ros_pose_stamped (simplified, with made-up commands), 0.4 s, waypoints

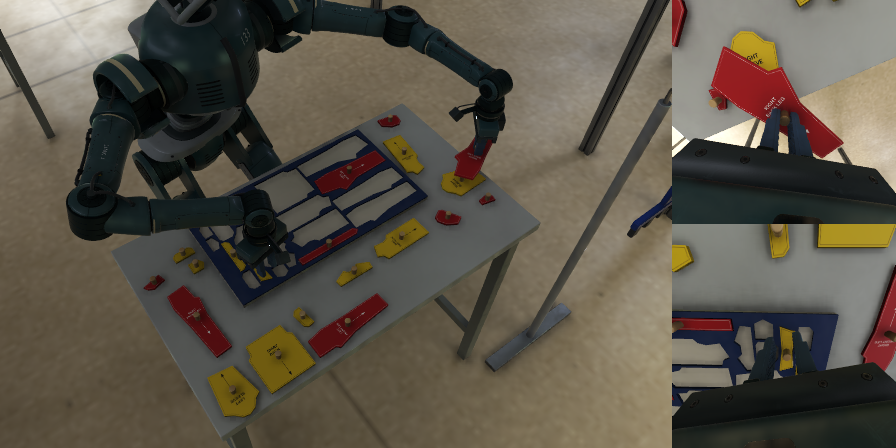R 439 -209 863, 1 0 -100, 5 -100 0, 24. L 581 416 875, 0 0 -100, -65 76 0, 13. Base. Camera 1048 -645 1998, -41 44 -80, 73 68 0
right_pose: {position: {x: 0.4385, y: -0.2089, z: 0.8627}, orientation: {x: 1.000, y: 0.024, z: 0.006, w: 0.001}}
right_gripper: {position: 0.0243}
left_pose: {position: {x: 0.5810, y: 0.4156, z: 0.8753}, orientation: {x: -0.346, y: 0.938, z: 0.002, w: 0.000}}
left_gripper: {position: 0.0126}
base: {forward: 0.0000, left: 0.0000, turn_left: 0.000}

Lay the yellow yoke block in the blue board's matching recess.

right_pose: {position: {x: 0.4386, y: -0.2086, z: 0.8628}, orientation: {x: 1.000, y: 0.024, z: 0.007, w: 0.001}}
left_pose: {position: {x: 0.5811, y: 0.4158, z: 0.8752}, orientation: {x: -0.346, y: 0.938, z: 0.003, w: 0.000}}
left_gripper: {position: 0.0000}
base: {forward: 0.0006, left: -0.0240, turn_left: 0.067}
